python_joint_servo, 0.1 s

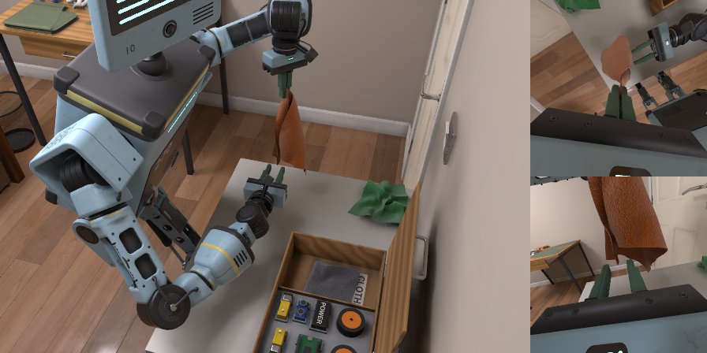R joints 58 27 -70 110 110 -20 -68, 359 114 144, 1 100 -3, 100 -1 0, 29. L joints 120 49 -63 125 113 -108 41, 361 198 356, 1 -9 -100, -65 -76 6, 2. Torso joints 436. Base. Camera 642 -878 1096, -22 69 -69, 96 29 -2
right.servo_j([1.018, 0.477, -1.229, 1.919, 1.922, -0.344, -1.180])
right.gripper.move(0.029)
left.servo_j([2.095, 0.863, -1.105, 2.176, 1.977, -1.878, 0.713])
left.gripper.move(0.002)
torso.move(0.436)
base.move(0.000, 0.000, 0.000)

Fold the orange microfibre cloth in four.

right.servo_j([1.029, 0.465, -1.248, 1.915, 1.901, -0.321, -1.158])
right.gripper.move(0.025)
left.gripper.move(0.000)
